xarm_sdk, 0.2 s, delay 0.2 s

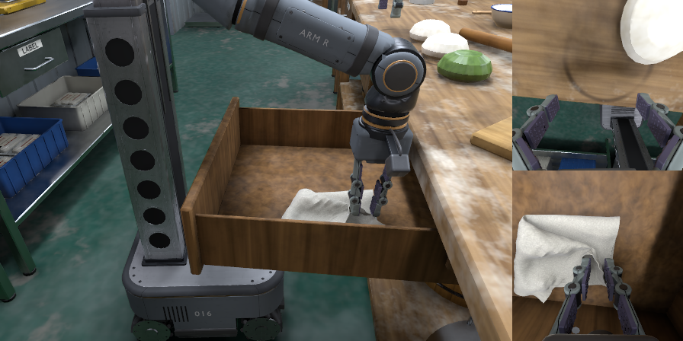R 341 -399 681, -4 1 -100, 100 -5 -4, 20. L 532 216 855, 0 0 -100, 0 -100 0, 106. Camera 164 -908 1079, 0 84 -54, 100 -1 -3
right.set_servo_cartesian([341.0, -398.7, 681.2, -177.6, -0.2, 87.2])
right.set_gripper_position(163)
left.set_servo_cartesian([531.7, 216.1, 854.7, -179.9, 0.1, 0.0])
left.set_gripper_position(850)

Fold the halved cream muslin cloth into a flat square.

right.set_servo_cartesian([339.7, -399.3, 704.5, -177.6, -0.2, 87.3])
right.set_gripper_position(91)
left.set_servo_cartesian([531.7, 216.2, 854.7, -179.9, 0.1, -0.1])
